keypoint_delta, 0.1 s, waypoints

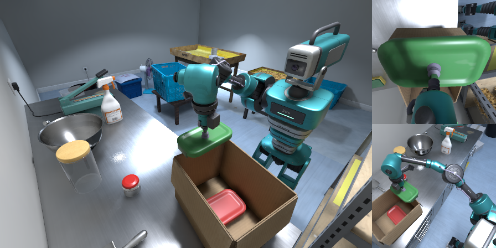R 64 328 429, 9 99 5, 71 -11 70, 0. Camera 583, 1 55 83, 100 -1 0

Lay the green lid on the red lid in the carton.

R520515462514500500515498499
